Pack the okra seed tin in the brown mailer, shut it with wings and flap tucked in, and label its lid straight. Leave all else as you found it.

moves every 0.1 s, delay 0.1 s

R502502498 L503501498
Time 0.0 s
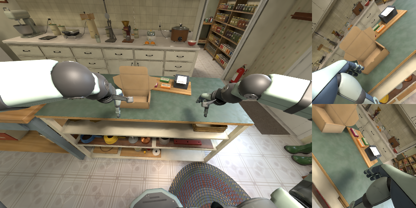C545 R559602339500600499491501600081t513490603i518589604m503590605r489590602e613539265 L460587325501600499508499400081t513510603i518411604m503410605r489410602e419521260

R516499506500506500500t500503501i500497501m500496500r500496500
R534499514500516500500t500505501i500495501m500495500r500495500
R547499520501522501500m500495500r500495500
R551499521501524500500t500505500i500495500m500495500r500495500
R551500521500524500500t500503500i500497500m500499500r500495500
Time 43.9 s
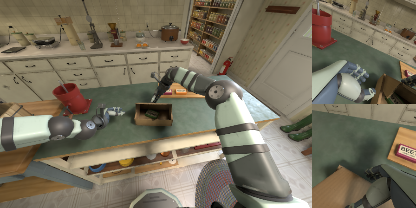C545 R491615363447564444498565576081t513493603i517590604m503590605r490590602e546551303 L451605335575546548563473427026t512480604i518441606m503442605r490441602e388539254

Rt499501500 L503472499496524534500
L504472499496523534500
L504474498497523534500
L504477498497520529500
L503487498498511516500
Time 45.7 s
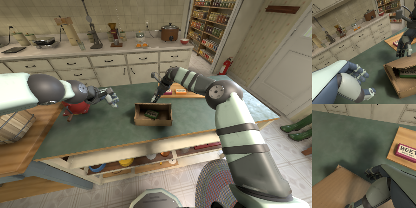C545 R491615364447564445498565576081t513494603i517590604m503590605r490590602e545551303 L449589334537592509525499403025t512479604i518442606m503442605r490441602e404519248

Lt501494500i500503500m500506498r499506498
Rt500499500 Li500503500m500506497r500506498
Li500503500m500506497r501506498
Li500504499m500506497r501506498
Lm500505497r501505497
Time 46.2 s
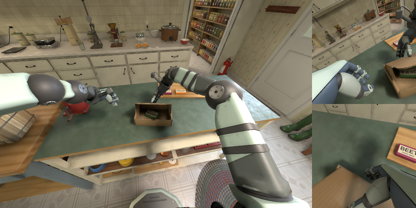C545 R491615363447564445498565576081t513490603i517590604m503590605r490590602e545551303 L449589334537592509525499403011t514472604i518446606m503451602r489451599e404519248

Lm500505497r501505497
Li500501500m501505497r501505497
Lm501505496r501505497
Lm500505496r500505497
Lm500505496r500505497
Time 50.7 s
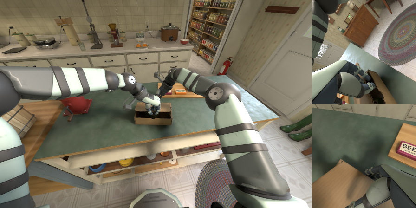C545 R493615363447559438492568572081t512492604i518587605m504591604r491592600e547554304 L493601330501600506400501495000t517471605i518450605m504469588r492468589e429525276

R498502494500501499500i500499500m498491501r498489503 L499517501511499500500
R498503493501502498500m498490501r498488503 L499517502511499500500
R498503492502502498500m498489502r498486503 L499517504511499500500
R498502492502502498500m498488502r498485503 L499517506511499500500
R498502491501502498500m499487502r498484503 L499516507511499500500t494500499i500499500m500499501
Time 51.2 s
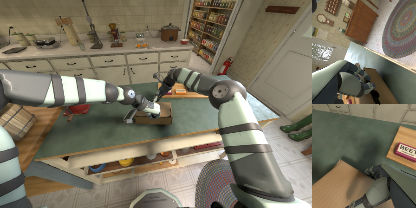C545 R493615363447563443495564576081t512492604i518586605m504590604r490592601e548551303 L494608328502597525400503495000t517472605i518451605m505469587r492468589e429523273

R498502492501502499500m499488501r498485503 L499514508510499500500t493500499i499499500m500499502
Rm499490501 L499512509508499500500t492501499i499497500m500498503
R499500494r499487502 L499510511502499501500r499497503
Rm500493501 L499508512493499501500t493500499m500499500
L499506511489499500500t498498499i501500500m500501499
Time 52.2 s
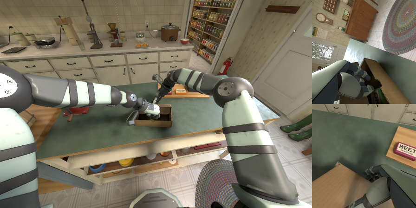C545 R493616361447565446497563578079t513492604i518586605m503581606r489583603e550548301 L493616334501596528400503495002t511473605i518450605m505468589r491467590e430527278

Rm500501500r500496500 Lr500498502
Rm500502500r500496500 Lr500498501
R499499497501501499500m500503500r500497500 L500501500
R498500496505503498500 L501504498497500500500
R497502494510505496500t500501500m500502499r501498500 L501506497496500500500
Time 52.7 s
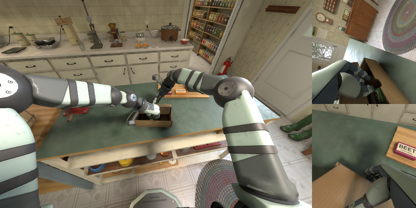C545 R492616360447566447498562578081t513492604i518586605m503584606r489584603e550547301 L493616334501596528400503495002t511473605i518450605m504468589r491467590e430528278

R496503493513507495500 L501506497497500500500
R496504493514507495500r501499500 L501504497
R496505493513506495500t500503501m500501500 L502502497r500499501
R496505493511506495500r500500501 L502499498
R496506494510505496500t498506501r499501500 L501498498
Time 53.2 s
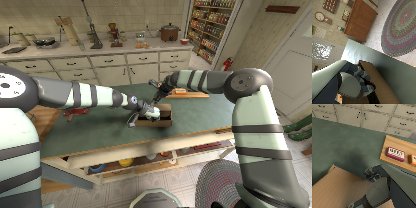C545 R491617360448579468511544589081t514489603i518586605m503586605r490584602e551539297 L493619332501597524400502495002t511473605i518450605m504468589r491466590e431529280

R496507494508504496500 L500496499
R497506495505502497500t497508501r499501500 L500496500
Rt497508502r499500500
Rt496508501
hold
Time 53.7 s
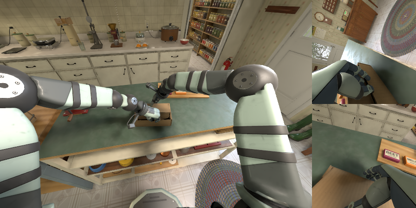C545 R490617359449583476516536592081t514491603i518586605m503586605r490587602e550537296 L494619331501597524400502495002t511473605i518450605m504468589r491466591e431529280

R499506497503501499500t496507501 L500496502
R498507497506503497500t496507501 L500496499
R498508497509505496500t495507501 L499494495
R497508496511505495500r499497501 L496491489
R497508496511506495500 L491487483
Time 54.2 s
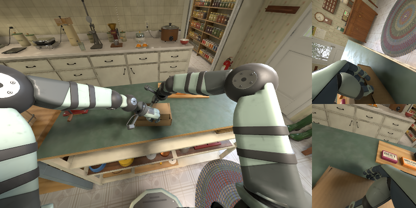C545 R489619359451586485521528594081t512493604i518586605m503586605r490588602e549535295 L493618329501597524400502495002t511473605i518450605m504468589r491466591e430528279

R497507497512506495500t498506501 L484482475
R497506497513506495500r499497501 L477476472
R497506498513506496500t501505501 L473472476
R496505499511506496500t502504501r499497500 L472472483
R497505499509505497500t503504501 L474475490
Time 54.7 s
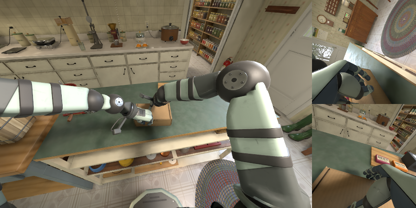C545 R488621359457590507531507595078t509495604i518586605m503586605r489587602e542533293 L483607318502597524400503495002t511473605i518450605m504468589r491466591e421520266

R498505499506504498500t503504501 L477478495
R499506498504502498500t504504501 L481481498
R499502499t503504501 L482484502499498499500
R499489501r500499500 L480490509497494494500
R503474502t501505501 L478494515495491490500
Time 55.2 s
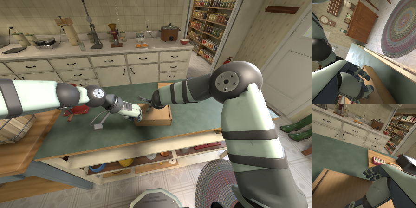C545 R488621360460591514535500594079t513495604i518586605m503586605r489586602e538533292 L472597317502597523400504493002t511473605i518450605m504468589r491466591e412517255

R514463500t500498500r501500500 L478496516494490488500
R525461496501501500500t499496500r501502500 L479496515494489488500
R532461495t499495499 L480497515494489488500
R530468495 L480497516494489488500
R517482497 L479497516494489488500
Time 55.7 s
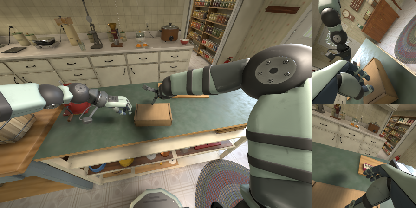C545 R498603359461590516536499593080t513493604i518586605m503586605r490586602e547524285 L461596325520597515407523473002t511473605i518450605m504468589r491466591e400525255

L478497516494489488500
L478498516494489488500
L482498513495491490500
L491498506497495494500
L499498501
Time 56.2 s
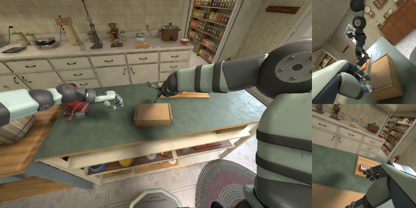C545 R500600359461591516536499593081t513493604i518586605m503586605r490587602e551521282 L452595333537593510419537454002t511473605i518450605m504468589r491466591e392535255

L502499499
hold
R501500499
hold
Ri499501500m500497500
Rt500499500i498501500m500481497r500487500
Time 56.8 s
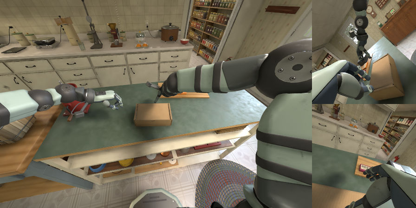C545 R500601359461591516536499593081t513493604i518586605m503586605r490587602e550521282 L451594333537592510420537453002t511473605i518450605m504468589r491466591e391535255

Rt500498500i497502499m501460482r500465492
Rt500497500i496502499m501458466r502450468
Rm501472464r502462455
Rm501489478r502483463
Rm501497491
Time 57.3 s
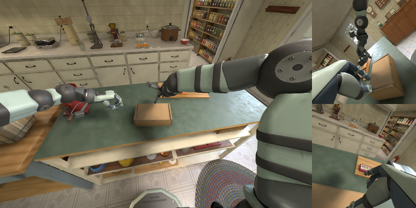C545 R500601359461591516536499593061t513490603i514588604m504540574r491536574e550521282 L451594333537592510420537453002t511473605i518450605m504468589r491466591e390535255

Rm500498495
R502499499500501501500t500505501i500499500m500499496r500500498
R515501503500509508500t500509501i500496501r500500499
R532502508499519517500t500512501i500493501
R543504510499525523500t499512500i499491501
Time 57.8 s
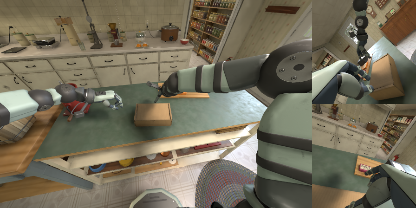C545 R502601360458589518540500592055t513494604i513587604m505537563r492534556e552522282 L451594333537592510420537453002t511473605i518450605m504468589r491466591e391535255

R545504511499527525500t499511500i499489500
R544504510499527525500t500511500i500489500
R542504510498527524500t500511500i500489500
R541504509498527524500t500507500i500489500
R541504510499527524500i500489500
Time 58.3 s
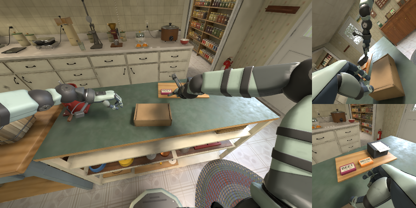C545 R523602366438567541572527563030t513511604i513571605m505537563r492534555e571527284 L451594333537592510420537453002t511473605i518450605m504468589r491466591e390535255

R541504510499527524500i500495500
R541504510499527524500t500502500i500496500
R540504510499527525500t501500500i500499500
R540504510499527525500t501503499i501495499m500500499
R539503510499527524500t501500500i500499500m500501500
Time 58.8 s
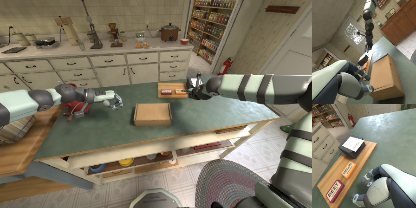C545 R544604373442541570575562525021t512516604i513562605m505536562r492534555e585535283 L451594333537592510420537453002t511473605i518450605m504468589r491466591e390535255

R538503510498527524500t500501500m500501500
R537503510498527524500t500506500i500495500m500500499r500500499
R536503511499527524500t499500500i500501500m500499500r500499500
R533506512499527524500t499500500i500501500m500500501r500500501
R528508514499527524500m500500501r500500501
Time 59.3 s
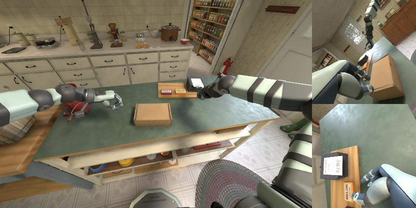C545 R565605380469524592545589492015t513520604i513558605m505537561r492534555e594543282 L451594333537592510420537453002t511473605i518450605m504468589r491466591e390535255

R520511515499527524500
R511514516499526524500
R504517517499518516500
R501518517499508507500
R500512511
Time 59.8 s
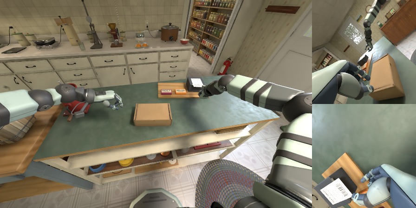C545 R575612388504521598500598479018t512518604i513560605m505537562r492534556e592551288 L451594333537592510420537453002t511473605i518450605m504468589r491466591e390535255

hold
hold
R500499498
Rt500501500
R501500507t500505500i499496500
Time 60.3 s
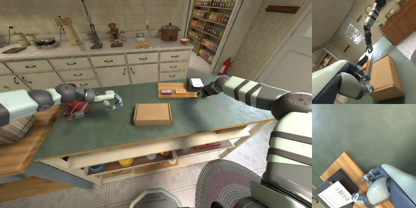C545 R575615391505521598499598479018t512518604i513560605m505537562r492534556e590553291 L451594333537592510420537453002t511473605i518450605m504468589r491466591e390535255

R501500516
R502501520501500500500t500505500i500496500
R502502520501499500500t500504500i500495500
R502501518t500504500i500495500
R502500515i500495500
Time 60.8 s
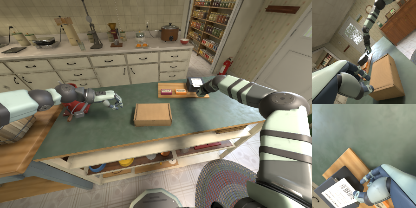C545 R576616399504521598499598479010t512523604i513556605m505537562r492534556e584556295 L451594333537592510420537453002t511473605i518450605m504468589r491466591e390535255

R501500512t500504500i501495500
R500500510t500504500i501495500
R500500506t500504500i501495500
R500499502t500504500i500495500
R501499500t500504500i500495500
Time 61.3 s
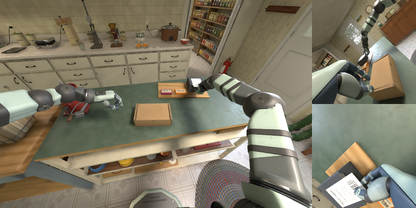C545 R577617406504520598499598480001t513529604i514549606m505537562r492534556e578560299 L451594333537592510420537453002t511473605i518450605m504468589r491466591e390535255

Rt500504500i501495499
Rt500504500
Rt500504500
Rt500503499i500497499r500500499
Rt501506497i501492497m500500498r500500498
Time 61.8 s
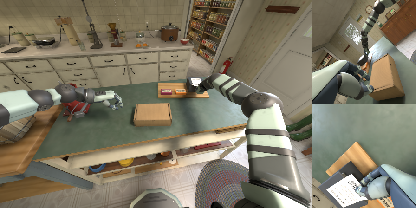C545 R577617406504520598499598480000t513533605i514544605m505537562r492534556e577560300 L451594333537592510420537453002t511473605i518450605m504468589r491466591e390535255

Rt500507497i501490497m500500497r500500497
hold
Rm500500497r500500498
R499499498t501508497m500500497r500500498
Ri501493497r500500498
